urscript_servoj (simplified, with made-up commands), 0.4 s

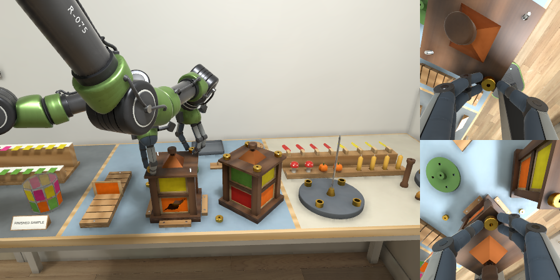R joints -16 24 67 36 -83 101, 585 -16 196, 0 -6 -100, 5 -100 6, 24, tips 0 -20 145, 12 21 147, -12 21 146. L joints -26 4 94 37 -97 93, 421 -7 195, 3 4 -100, -47 -88 -5, 24, tips 0 20 145, 12 -21 147, -12 -20 146. Torso joints 843. Base. Camera -35 -636 624, 69 59 -42, 64 -77 -4
right: servoj([-0.2839, 0.4116, 1.1741, 0.6256, -1.4477, 1.7674])
right: rq_move(207)
right: set_thumb([0.000, -0.020, 0.145])
right: set_index([0.012, 0.021, 0.147])
right: set_middle([-0.012, 0.021, 0.146])
left: servoj([-0.4465, 0.0621, 1.6462, 0.6511, -1.7015, 1.6163])
left: rq_move(207)
left: set_thumb([0.000, 0.020, 0.145])
left: set_index([0.012, -0.021, 0.147])
left: set_middle([-0.012, -0.020, 0.146])
set_torso([0.843])
set_base([0.000, 0.000, 0.0000])

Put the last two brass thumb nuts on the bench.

right: servoj([-0.3077, 0.3378, 1.2821, 0.5011, -1.2006, 2.2180])
right: rq_move(200)
right: set_thumb([0.000, -0.023, 0.146])
right: set_index([0.012, 0.022, 0.147])
left: servoj([-0.4623, 0.1346, 1.5567, 0.6081, -1.9699, 1.2230])
left: rq_move(199)
left: set_thumb([0.000, 0.022, 0.146])
left: set_index([0.012, -0.022, 0.147])
left: set_middle([-0.012, -0.022, 0.147])
